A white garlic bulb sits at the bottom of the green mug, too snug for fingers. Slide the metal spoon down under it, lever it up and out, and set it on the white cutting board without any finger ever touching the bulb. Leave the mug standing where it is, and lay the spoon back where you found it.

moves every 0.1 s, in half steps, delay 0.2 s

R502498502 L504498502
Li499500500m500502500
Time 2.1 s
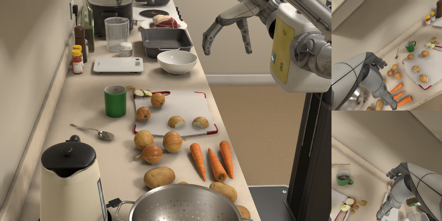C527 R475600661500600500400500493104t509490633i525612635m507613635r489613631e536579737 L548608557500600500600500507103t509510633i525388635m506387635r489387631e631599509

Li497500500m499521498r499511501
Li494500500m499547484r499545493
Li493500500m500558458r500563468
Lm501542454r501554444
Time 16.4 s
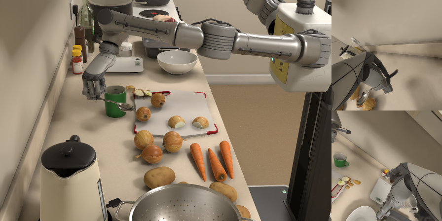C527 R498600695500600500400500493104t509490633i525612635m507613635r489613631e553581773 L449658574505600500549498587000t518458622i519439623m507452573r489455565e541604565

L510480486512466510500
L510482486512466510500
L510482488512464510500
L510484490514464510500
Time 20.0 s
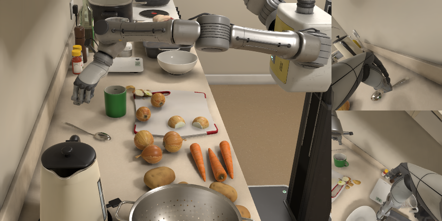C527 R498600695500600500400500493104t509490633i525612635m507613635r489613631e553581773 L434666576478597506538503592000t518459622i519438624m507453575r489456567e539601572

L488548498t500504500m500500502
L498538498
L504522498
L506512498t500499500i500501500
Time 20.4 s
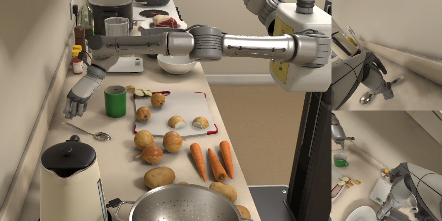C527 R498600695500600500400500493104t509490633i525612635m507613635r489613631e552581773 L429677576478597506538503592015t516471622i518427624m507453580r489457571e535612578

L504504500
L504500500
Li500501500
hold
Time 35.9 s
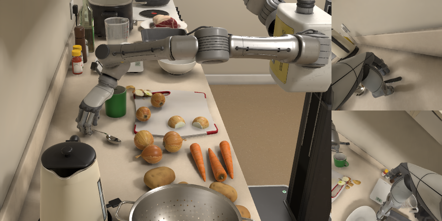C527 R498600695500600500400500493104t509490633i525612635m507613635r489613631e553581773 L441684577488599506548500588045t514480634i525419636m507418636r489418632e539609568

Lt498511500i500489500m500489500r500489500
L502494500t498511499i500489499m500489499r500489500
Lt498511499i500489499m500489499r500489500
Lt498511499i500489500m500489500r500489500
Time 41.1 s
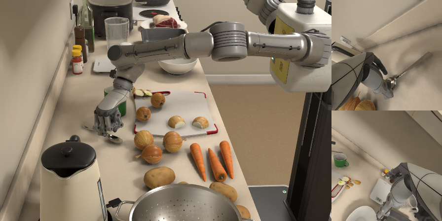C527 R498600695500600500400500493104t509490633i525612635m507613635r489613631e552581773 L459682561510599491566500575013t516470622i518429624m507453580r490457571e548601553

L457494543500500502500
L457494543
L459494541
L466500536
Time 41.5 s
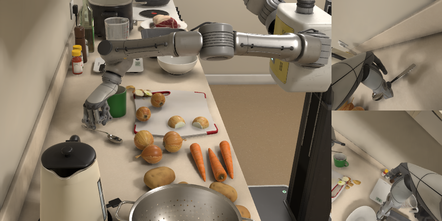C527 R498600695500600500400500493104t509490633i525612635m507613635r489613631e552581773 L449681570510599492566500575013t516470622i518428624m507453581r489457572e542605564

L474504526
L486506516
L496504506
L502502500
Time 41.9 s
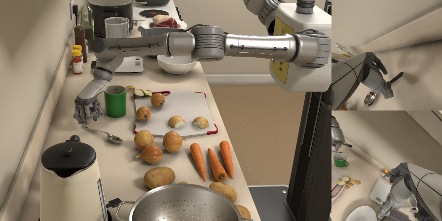C527 R498600695500600500400500493104t509490633i525612635m507613635r489613631e552581773 L442682577510599491566500575013t516470622i518428624m507453581r489457572e536610575

hold
hold
hold
L510498494t501497500i500504500
L520498486t501495500i500506500
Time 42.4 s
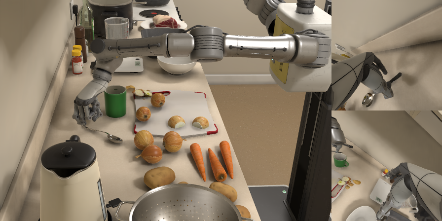C527 R498600695500600500400500493104t509490633i525612635m507613635r489613631e553581773 L441683578510599491566500575013t516470622i518428624m507453581r489457572e536611577

L532496472500498500500t501495500
L540496465t501495500i501506500
L547496461t501495500i501506500
L551496459t501495500i501506500
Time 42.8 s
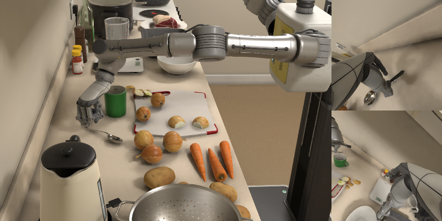C527 R498600695500600500400500493104t509490633i525612635m507613635r489613631e553581773 L444683575510599491566500575006t517466622i518433624m507453580r489457572e538609572

L551496459t501495500i501506500
L551496459500498498500t501495500i501506499
L546500463t501495500i500505499e522484466
L538504468t500498500i499501500
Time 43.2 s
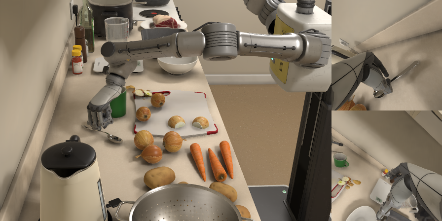C527 R498600695500600500400500493104t509490633i525612635m507613635r489613631e553581773 L454682566509599491566501575000t518460622i519440624m507453580r489457572e544603559

L526510480t500496498i500505498m500500499r500500499
L516516488500498500500t501490496i502510495m500500497r500500497
L508520496t501485493i503515491m500500496
L504518498t501490497i502509495m500500496r500500497
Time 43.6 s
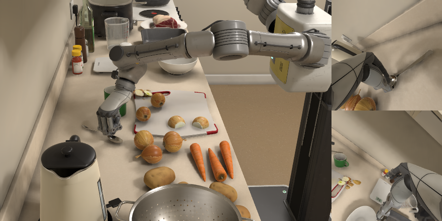C527 R498600695500600500400500493104t509490633i525612635m507613635r489613631e552581773 L462683560510599491565500576000t518457623i519443624m507453580r489457572e549600552

L502512500t500498499i500503498m500500497r500500497
L502508500t500499500i500501499m500500497r500500497
L502508502t501496499i501504498m500500497r500500497
L502510500t502490496i502510495m500500497r500499498
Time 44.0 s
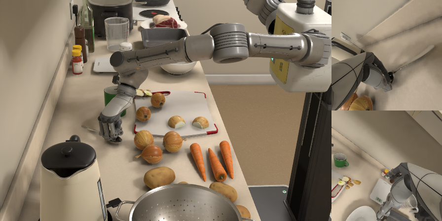C527 R498600695500600500400500493104t509490633i525612635m507613635r489613631e552581773 L463687559510599491564500577000t519456622i520445623m507453576r489457568e549601551

Lt503486493i503514491m500500497r500499498
Lt501485493i502515491m500500497r500499497
L502510500t501485494m500499497
Lt501485494r500499498
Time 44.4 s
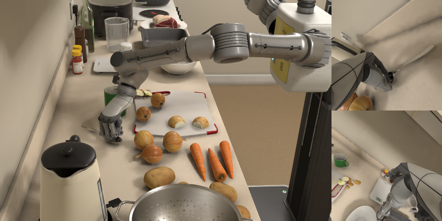C527 R499600695500600500400500493104t509490633i525612635m507613635r489613631e552581773 L463687559509599491564501577000t519456622i520445623m507453572r489456565e549602551

Lt501485494m500499498r500499498
L502508500t501486494
L502506500t501485494r500499499
L502504500t501486494
L502500500t501485494
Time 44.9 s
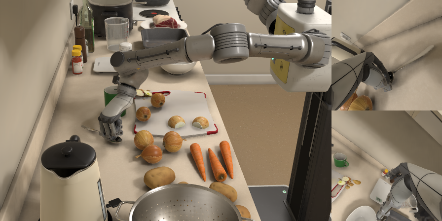C527 R499600695500600500400500493104t509490633i525612635m507613635r489613631e552581773 L463687559509599491564501577000t519455621i521446623m507452568r489454561e549602551

L502496500t501485494
L502490500t501485494
L502482502t501486494
L502476504t501486494
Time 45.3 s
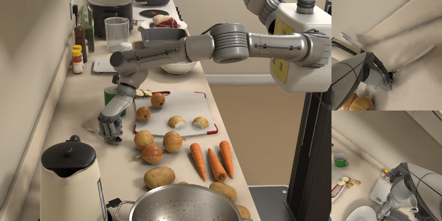C527 R498600695500600500400500493104t509490633i525612635m507613635r489613631e552581773 L463687559510599491564500577000t519455621i521445623m507452568r489454560e549602551

L494476510t500493497i501507495m500500502r500501502
L482478520t499505500i499494499m500501507r500502506
L466486532t497514500i497485500m500501508r500502507
L455492539t497514501i497484501m500500507r500501506
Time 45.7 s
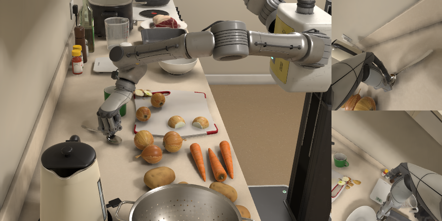C527 R499600695500600500400500493104t509490633i525612635m507613635r489613631e552581773 L461683560510599491564500577000t519455622i521445623m507452569r489454562e549600552

L453496543m500500506r500501506
L453494545
L453494543
L455496541500498502500t500501500
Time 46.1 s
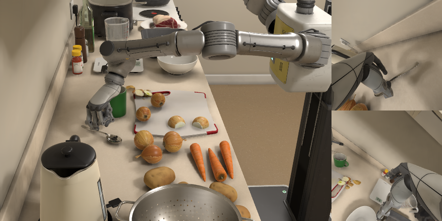C527 R498600695500600500400500493104t509490633i525612635m507613635r489613631e552581773 L452682568511599492564500577012t516469622i518428624m507453579r489457570e543603562

L466504534
L476508524
L488508512
L498506504
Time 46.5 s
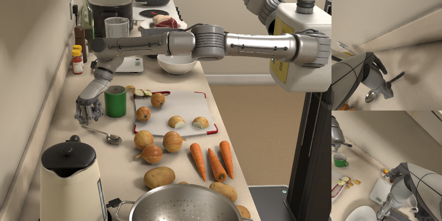C527 R498600695500600500400500493104t509490633i525612635m507613635r489613631e552581773 L442682577511599492563500577013t516470622i518428624m507453580r489457571e537610575

hold
L504500498
hold
hold
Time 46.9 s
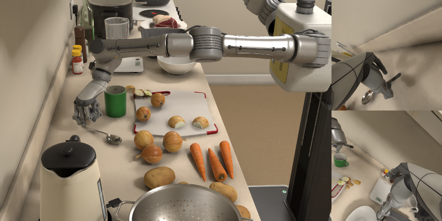C527 R498600695500600500400500493104t509490633i525612635m507613635r489613631e553581773 L441683578510599492564500577014t516470622i518428624m507453580r489457572e535612578

L504506498
L504514498
L504520498
L504520500
L504518500
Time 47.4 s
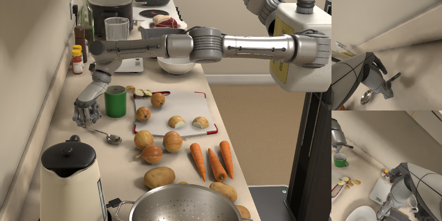C527 R498600695500600500400500493104t509490633i525612635m507613635r489613631e553581773 L441685578510599492564500577014t516470622i518428624m507453580r489457572e535613578

L504514500
L504510500500500498500
L504508500
hold
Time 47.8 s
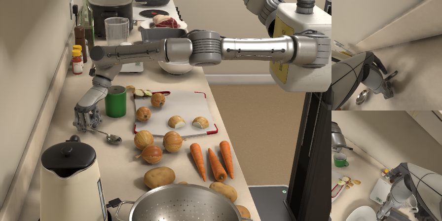C527 R498600695500600500400500493104t509490633i525612635m507613635r489613631e552581773 L441689577510599491564500577013t516470622i518428623m507453580r489457572e535615579

L504508500
hold
Li499500501
Lt500498500
L506504500t501495500i500504501
L506502500
Lt501495500
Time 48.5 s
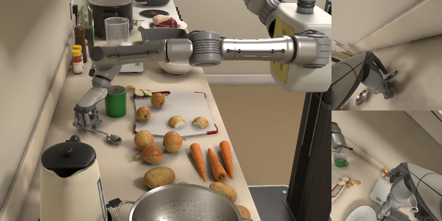C527 R499600695500600500400500493104t509490633i525612635m507613635r489613631e552581773 L441689577510599491563500577013t516471622i518428623m507453580r489457572e535616580

Lt501495500i501505500
L506502502t501495500
Lt501495500i501504500
Lt501495500i500504500
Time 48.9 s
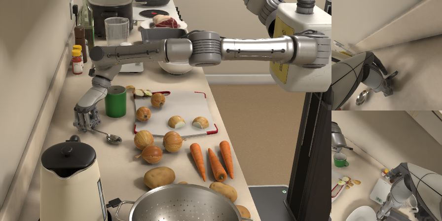C527 R498600695500600500400500493104t509490633i525612635m507613635r489613631e552581773 L441689577510599491563500577006t517464622i518432623m507453580r489457572e535616579

Lt501495500i500504501
Lt501495500i500504501
Lt500498499i500501499
L506500500t500496498i501504498m500500498r500500498
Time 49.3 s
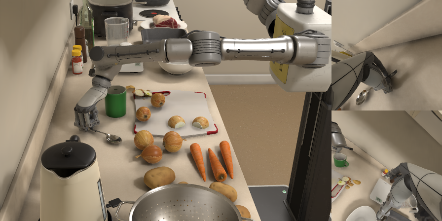C527 R498600695500600500400500493104t509490633i525612635m507613635r489613631e552581773 L441689577510599491563500577000t518459622i519436623m507453580r489457572e535616579

L504496500t500495498i501506497m500500497r500500497
L504488500t500495499
L504480500m500500498r500499498
L504472500i501505498m500500498r500499498
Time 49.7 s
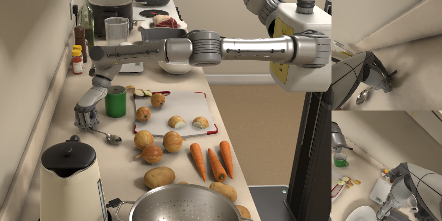C527 R498600695500600500400500493104t509490633i525612635m507613635r489613631e552581773 L441689577511599492564500577000t518457622i519437623m507453578r489457570e535616579

L504470500
L504468498
L504468498
L504470498
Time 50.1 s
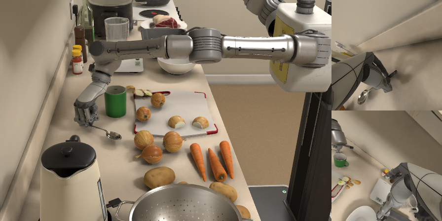C527 R498600695500600500400500493104t509490633i525612635m507613635r489613631e553581773 L441684578511599492564500577000t518457623i519437623m507453576r489456567e535613579

L504474500
L504484500
hold
L504498500
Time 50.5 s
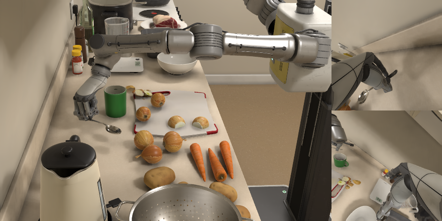C527 R498600695500600500400500493104t509490633i525612635m507613635r489613631e553581773 L441678577511599492564500577000t518457623i519437623m507453575r489456567e536610578

hold
hold
L504492500
L504484500
L504474498
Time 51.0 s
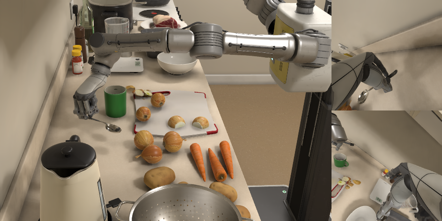C527 R498600695500600500400500493104t509490633i525612635m507613635r489613631e553581773 L441678577511599492564500577000t518457623i519437623m507453575r489456567e536609578

L506468498
L506460500
L508454500500496500500
L514454500500492500500
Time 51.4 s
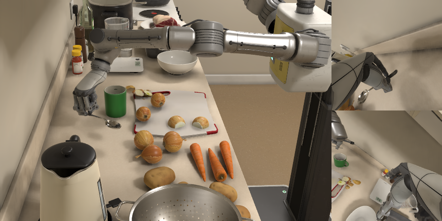C527 R498600695500600500400500493104t509490633i525612635m507613635r489613631e553581773 L441673577511599492564500577000t518457623i519437623m507453575r489456567e536607578

L520458498502486500500
L526468496502480500500
L532480496502476500500
L540492499502470500500
